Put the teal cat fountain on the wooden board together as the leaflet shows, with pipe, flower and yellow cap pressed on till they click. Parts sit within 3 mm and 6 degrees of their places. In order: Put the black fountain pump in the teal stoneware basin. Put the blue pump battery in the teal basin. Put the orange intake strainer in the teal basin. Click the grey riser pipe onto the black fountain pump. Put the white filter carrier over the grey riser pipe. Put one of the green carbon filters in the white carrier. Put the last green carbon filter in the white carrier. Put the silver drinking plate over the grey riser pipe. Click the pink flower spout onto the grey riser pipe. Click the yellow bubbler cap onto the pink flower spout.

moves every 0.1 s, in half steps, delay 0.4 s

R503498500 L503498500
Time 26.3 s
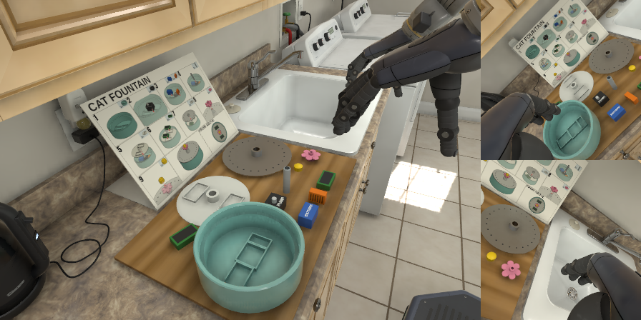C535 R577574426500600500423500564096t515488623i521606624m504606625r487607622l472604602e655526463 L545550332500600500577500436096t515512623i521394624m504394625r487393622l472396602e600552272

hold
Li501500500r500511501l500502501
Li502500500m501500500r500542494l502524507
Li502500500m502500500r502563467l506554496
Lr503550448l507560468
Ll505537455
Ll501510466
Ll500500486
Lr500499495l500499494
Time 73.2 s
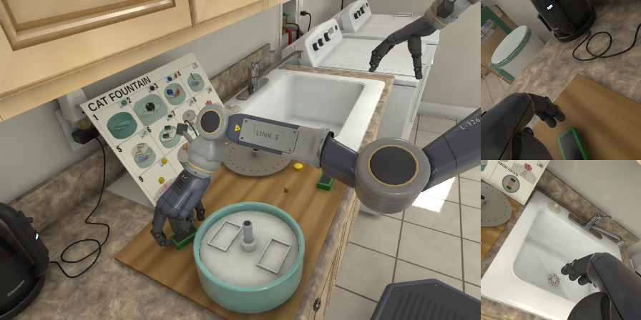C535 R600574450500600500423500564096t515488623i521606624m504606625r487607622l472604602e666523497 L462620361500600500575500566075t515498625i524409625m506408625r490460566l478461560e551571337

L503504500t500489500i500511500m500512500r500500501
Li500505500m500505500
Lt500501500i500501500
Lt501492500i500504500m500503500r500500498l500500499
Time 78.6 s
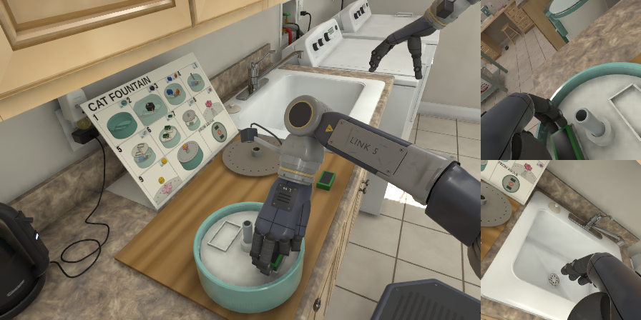C535 R600574450500600500423500564096t515488623i521606624m504606625r487607622l472604602e666523497 L508610337499600501548500588059t514492625i524419625m506419625r490458556l478458551e568562297

L504496499t501499500r500500504l501501506
L504494499r500500503l501501504
Lt500499500r500500502l501501504
Lr500500502
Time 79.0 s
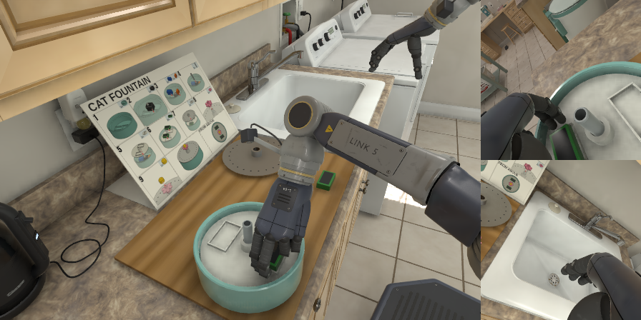C535 R600574450500600500423500564096t515488623i521606624m504606625r487607622l472604602e666523497 L508610337499600501548500588069t514496625i524412625m506412625r490460559l478460554e568562297

Lr500500502
Lr500500502
L503490500
L503474500r500500501e493476501
L511464517t500503500i500497500m500497500e484454505
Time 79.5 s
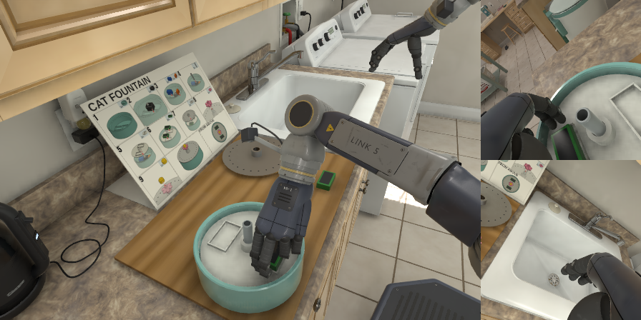C535 R600574450500600500423500564096t515488623i521606624m504606625r487607622l472604602e666523497 L508610337499600501548500588068t515495625i524412625m506412625r490460564l479461559e568562297

L528462544499500498500e472442517
L542470566498502497500e464438531
L550484583498500494500i500499500e455436549
L554496590498500494500e453436563
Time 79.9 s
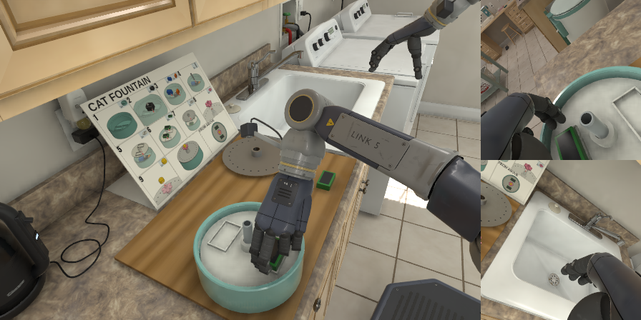C535 R600574450500600500423500564096t515488623i521606624m504606625r487607622l472604602e666523497 L508606337499600501548500588068t515495625i524412625m506412625r490460566l479461560e568560297

L557502590498500494500e454440574
L557506590498500494500e457444588
L555510589498500494500e462450597
L555514589498500494500e470456600
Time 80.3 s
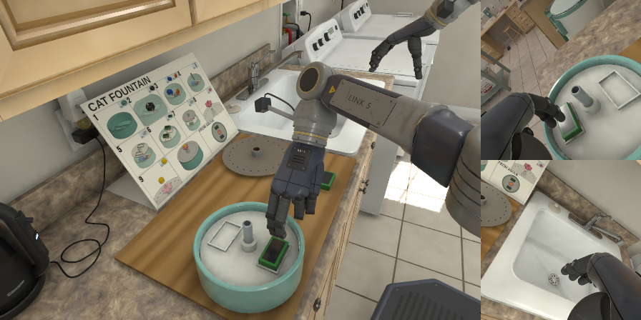C535 R600574450500600500423500564096t515488623i521606624m504606625r487607622l472604602e666523497 L517602353502600499548500588074t515498625i524409626m506409625r490460566l479461560e560546303

L555518589499500496500e477468605
L554522587499500496500e484474612
L553526586498500494500e492474616
L550530583e499492611
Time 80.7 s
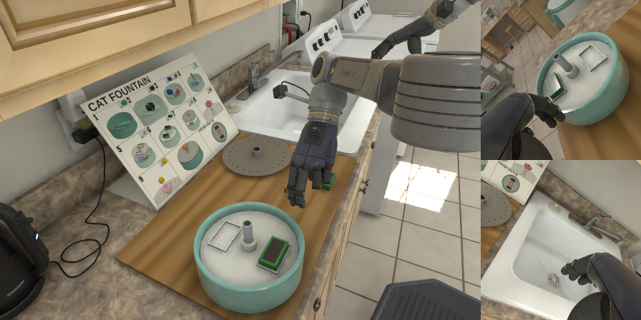C535 R600574450500600500423500564096t515488623i521606624m504606625r487607622l472604602e666523497 L529604372505600497548500588074t515498625i524409626m506409625r490460566l479461560e551534321

L547536578499502496500e499520592
L538540557e500534571
L523538533500500497500
L511526514
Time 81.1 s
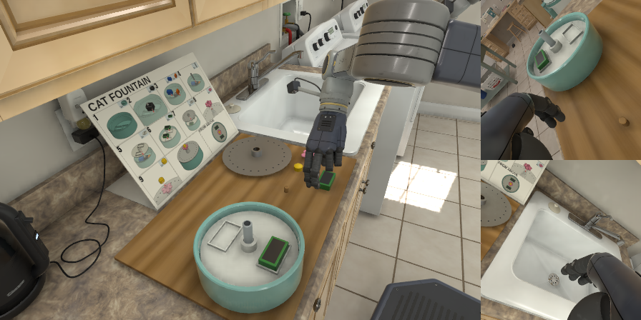C535 R600574450500600500423500564096t515488623i521606624m504606625r487607622l472604602e666523497 L542610394509599495548501588074t515498625i524409626m506409625r490460566l479461560e548527351

L505510503500500500500
hold
hold
hold
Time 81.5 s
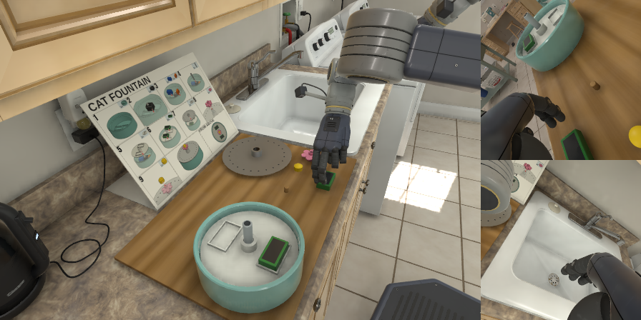C535 R600574450500600500423500564096t515488623i521606624m504606625r487607622l472604602e666523497 L548618403511599494549500587074t515498625i524409626m506409625r490460566l479461560e548533362

hold
L500500500
hold
L502500499
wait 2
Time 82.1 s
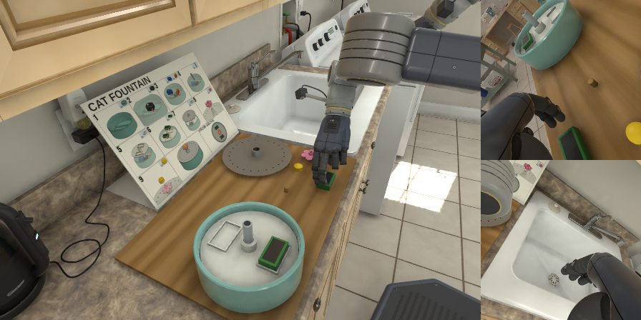C535 R600574450500600500423500564096t515488623i521606624m504606625r487607622l472604602e666523497 L548619403511599494549500587074t515498625i524409626m506409625r490460566l479461560e548533362

L500508497
L500516497
L502518499t500494500i500502500m500503500
L502516499t500497500i500503500
L502510499t500490500i500511500m500511500
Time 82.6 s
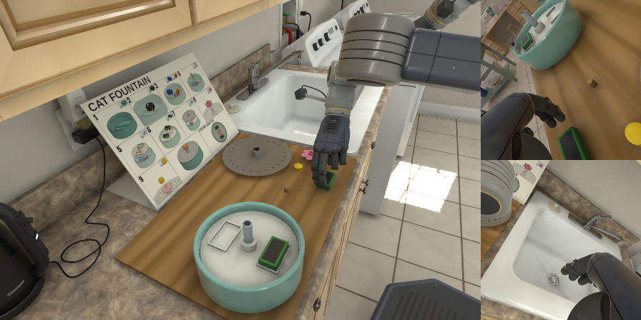C535 R600574450500600500423500564096t515488623i521606624m504606625r487607622l472604602e666523497 L547619403511599494549500587074t515498625i524409626m506409625r490460566l479461560e548534362

L502504499t500489500i500511500m500512500
Lt500497500i500501500m500501500
L502500499t500490499i499502500m500502499r500500498l500500498
Lt501481498i499506499m500507498r500500497
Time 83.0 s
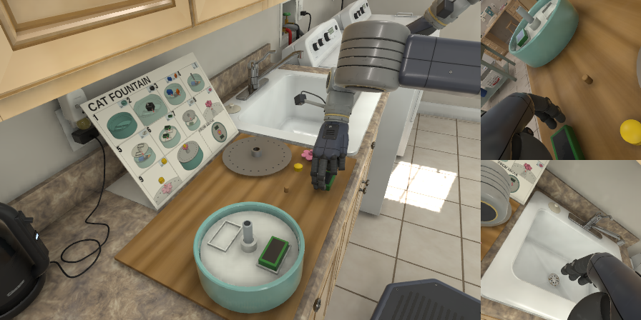C535 R600574450500600500423500564096t515488623i521606624m504606625r487607622l472604602e666523497 L547623403511599494549500587068t515494625i524412626m506412625r490460566l479461560e547536363

Lt501479497i499510499m500510498r500500497l501500497
Lt501478497i500512499m500513498r500500497
Li500513499r500500497l501499497e497516492
Li499512499r500500497e494532487
Lr500500497l500500498e496532488
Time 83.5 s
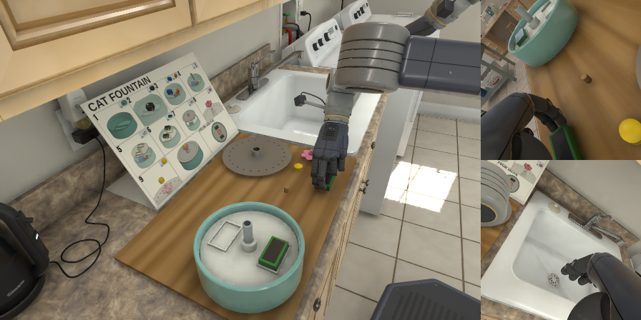C535 R600574450500600500423500564096t515488623i521606624m504606625r487607622l472604602e666523497 L547623403511599494549500587056t515488624i523417625m506417625r490460564l479461558e547537363

L502490499r500499497l500500498
L502480499e500486497
L494466492e504452499
L485454484r499499498l500499499e504442486
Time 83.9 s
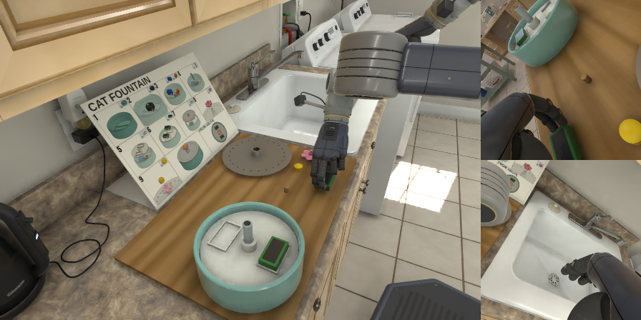C535 R600574450500600500423500564096t515488623i521606624m504606625r487607622l472604602e666523497 L547623403511599494549500587055t515488625i524418625m507418625r490460560l479460555e547540362

L468442469e504446466
L450436456e505450448
L439440446r500498499l500499499
L437446443e502488432
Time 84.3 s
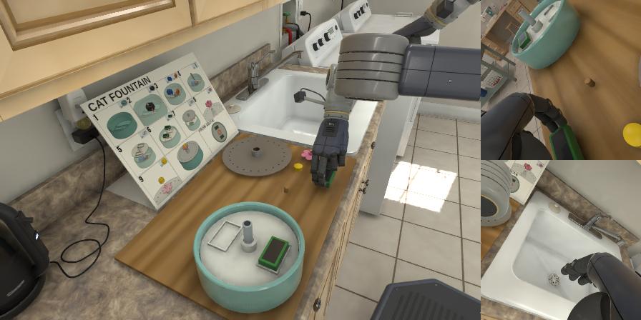C535 R600574450500600500423500564096t515488623i521606624m504606625r487607622l472604602e666523497 L546619402510599494549500587055t515488625i523418625m507418625r490459558l479460553e547537360

L433450441e498518427
L432456439e500530429
L430460438e503528439
L427464438e506518449
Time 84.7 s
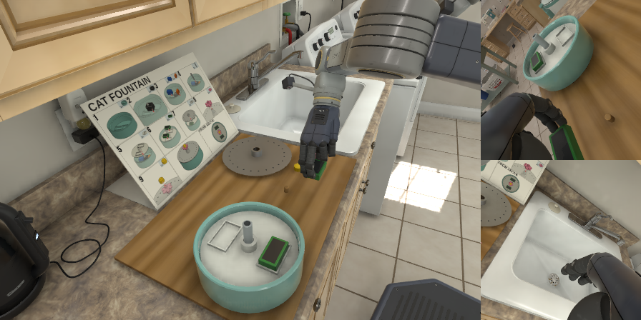C535 R600574450500600500423500564096t515488623i521606624m504606625r487607622l472604602e666523497 L536607394511599494549500587055t515488625i523418625m507418625r490458556l478459552e548526350

L427470438e508512458
L427474438e508508465
L426482436t502477497e508508471
L425492434e507502479
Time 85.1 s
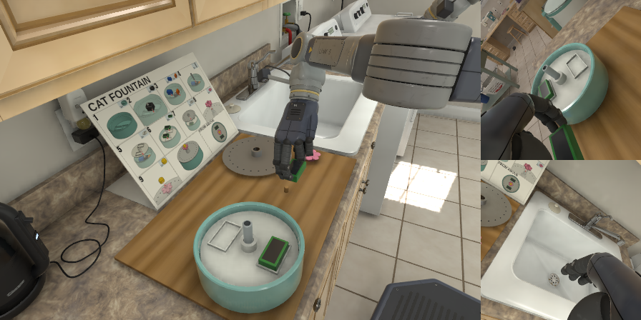C535 R600574450500600500423500564096t515488623i521606624m504606625r487607622l472604602e666523497 L520596380511599494549500587055t515488625i523418625m507418625r490457556l478458551e548530334

L428508435
L432522439
L443544451
L459562464
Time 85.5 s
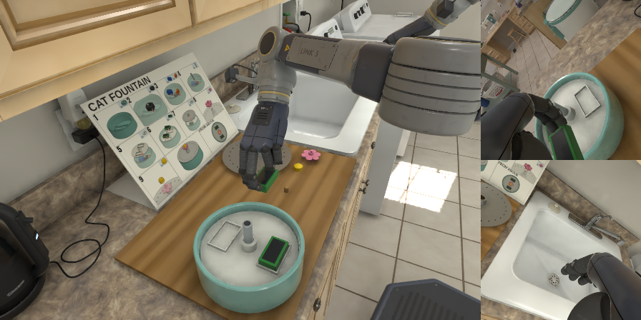C535 R600574450500600500423500564096t515488623i521606624m504606625r487607622l472604602e666523497 L501591365511599494549500587055t515488625i523418625m507418625r490457556l478458551e550532325

L478560482e495530507
L493546495e496518508
L501524502e496512508
L504506502
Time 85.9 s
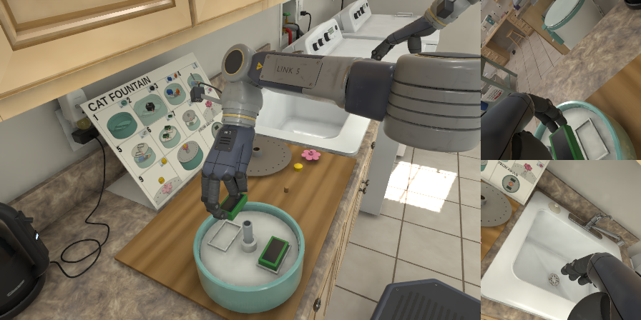C535 R600574450500600500423500564096t515488623i521606624m504606625r487607622l472604602e666523497 L488596353511599494548500588055t515488625i523418625m506418625r490457556l478458551e550536323

hold
L504498499500502500500
hold
hold
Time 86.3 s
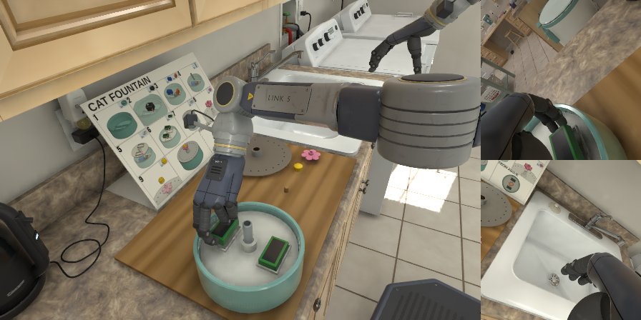C535 R600574450500600500423500564096t515488623i521606624m504606625r487607622l472604602e666523497 L485607350511599494549500587055t515488625i523418625m506418625r490457556l478458551e549541324

hold
hold
L504496502
hold
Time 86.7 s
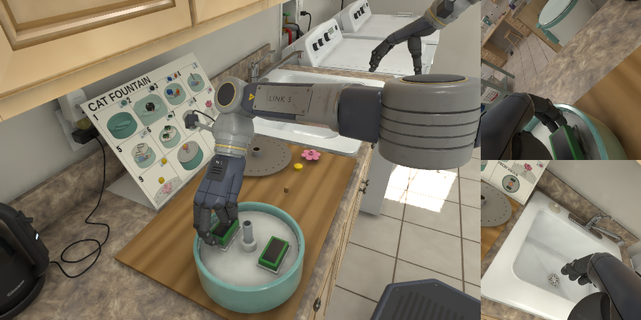C535 R600574450500600500423500564096t515488623i521606624m504606625r487607622l472604602e666523497 L485607350511599494549500587055t515488625i523418625m506418625r490457556l478458551e549541324

L504496502
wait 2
L503500500
L503504500502500499500
L506506501
L506504501
L503504500
L503506500
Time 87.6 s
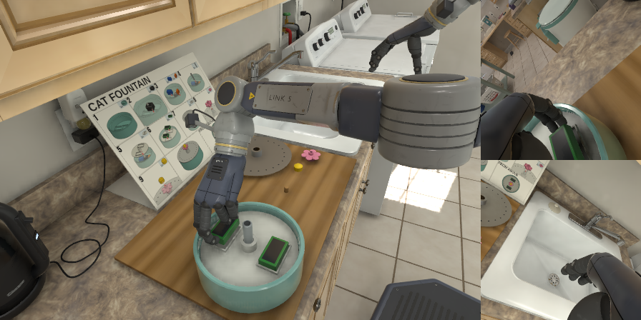C535 R600574450500600500423500564096t515488623i521606624m504606625r487607622l472604602e666523497 L485607351511599494549500587055t515488625i523418625m506418625r490457556l478458551e549541324

L502508499
L502508499
hold
L503500500
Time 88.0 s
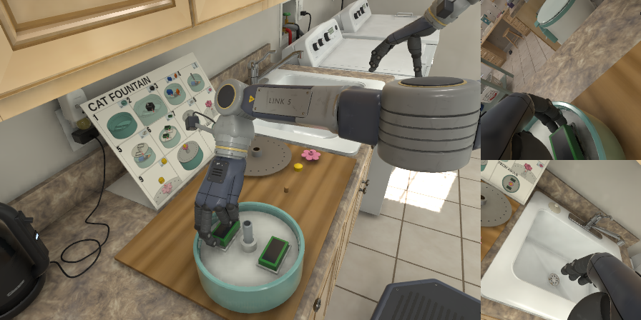C535 R600574450500600500423500564096t515488623i521606624m504606625r487607622l472604602e666523497 L485609351512599494549499587055t515488625i523418625m506418625r490457556l478458551e549542324

hold
hold
L503498500t501483498i500508500m499509499
L503496500t500494500i500503500m500503500
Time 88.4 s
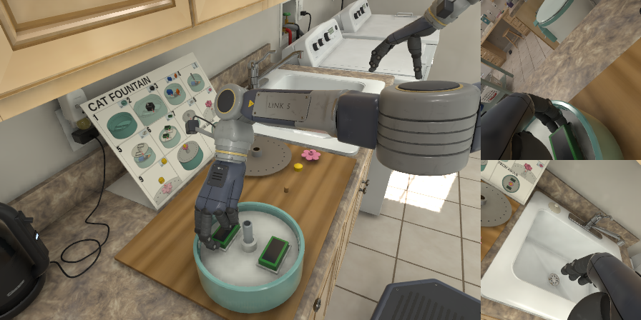C535 R600574450500600500423500564096t515488623i521606624m504606625r487607622l472604602e666523497 L485610351511599494549499587055t515488625i523418625m506418625r490457556l478458551e549543324

Lt500501500i500499500m500499500
Lt500502500i500498500m500498500
Lt500503500i500497500m500497500
Lt500504500i500496500m500496500
Lt500505500i500496500m500496500r500502504l501502502
L503496500t500503500r500501504l501502505
L503482500r500502507l501502505
L505468506500502500500t500497500i500503500m500504500r500501507l500501506
L511466530501516502500t500490500i500511500m500511500
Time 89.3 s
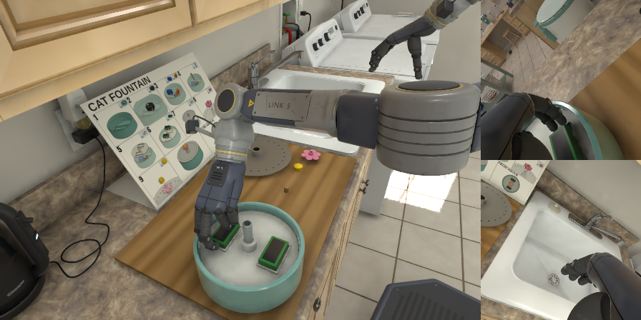C535 R600574450500600500423500564096t515488623i521606624m504606625r487607622l472604602e666523497 L485610351512599494549499587063t515492625i524414626m506414626r490457556l478458551e549543324

L519470559500530503500t500490500i500511500e499478508
L523478581501542504500t500492500i500504500m500505500e497480512
L527490596502550503500t500498500i500502500m500502500e497490512
L527500598504552502500t500501500e495496517
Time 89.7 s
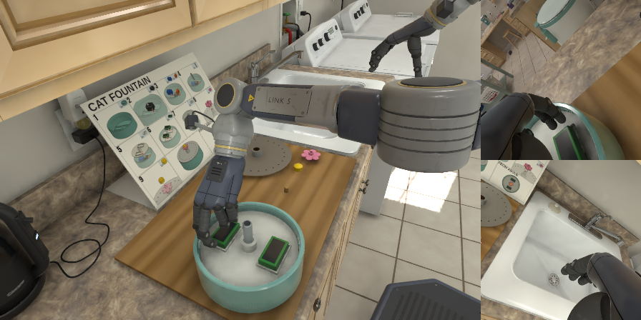C535 R600574450500600500423500564096t515488623i521606624m504606625r487607622l472604602e666523497 L485606352511599494551499586064t515493625i524414626m506414626r490460564l479461558e550540324

L527504598504552502500t500496499i500505499m500504499r500500499l501500499
L529508597504552502500t500498500i500501500m500501500r500500501l501500500
L527510598504552502500t500499500r500500501
L526512597504550502500l500500501e492506529
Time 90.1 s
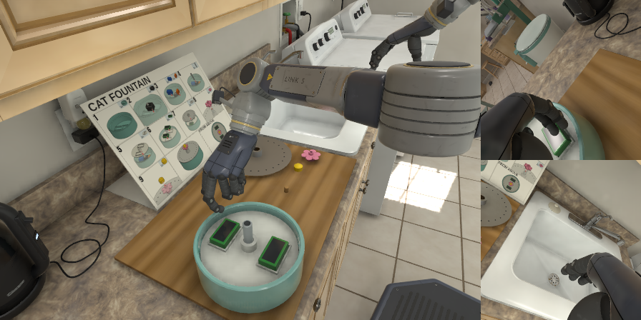C535 R600574450500600500423500564096t515488623i521606624m504606625r487607622l472604602e666523497 L490602370507599492577500564048t515484625i524422626m506422626r490459566l478461559e549537326

L527514596506550501500e492506532
L527514596506552501500e492514532
L526516597506552501500e494520528
L525518595506550501500e493522536
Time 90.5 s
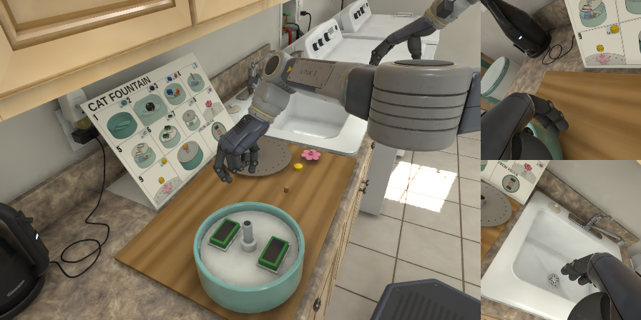C535 R600574450500600500423500564096t515488623i521606624m504606625r487607622l472604602e666523497 L494604389503600493594500534044t515483625i524424626m506424625r490459566l479461559e548539330

L525520593506550501500e494522538
L524522588506548501500e496522537
L522524579504542499500
L516522559504532499500
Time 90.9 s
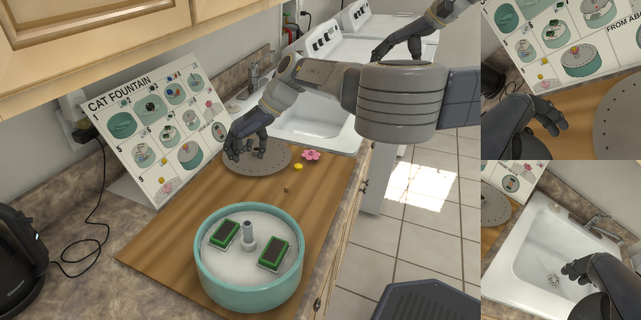C535 R600574450500600500423500564096t515488623i521606624m504606625r487607622l472604602e666523497 L499608411500600496600499495045t515483625i524424626m506424626r490459566l479461560e546541337

L511518537503520500500
L505510516503508500500
L502502503
hold
